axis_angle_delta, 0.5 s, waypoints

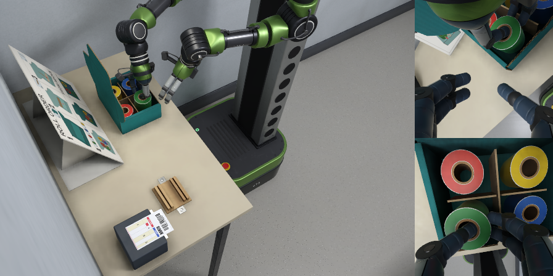R 521 32 93, 7 -11 -99, 0 -99 11, 10, tips 0 -14 145, 12 13 146, -12 13 146. L 465 131 145, 56 0 -83, -70 -55 -47, 36, tips 0 27 145, 12 -26 146, -12 -26 146. Base. Camera 879 905 1152, -35 -46 -82, -84 54 6

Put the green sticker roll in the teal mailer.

right position: -0.1 0.0 -2.9; rotation: 0.56 -0.83 0.01 0.2; gripper: 0.0; thumb: 0.0 0.1 -0.1; index: 0.0 -0.1 0.0; middle: 0.0 -0.1 0.0
left position: 0.0 0.0 0.0; gripper: 3.6; thumb: 0.0 0.0 0.0; index: 0.0 0.0 0.0; middle: 0.0 0.0 0.0
base: 0.0 0.0 0.0
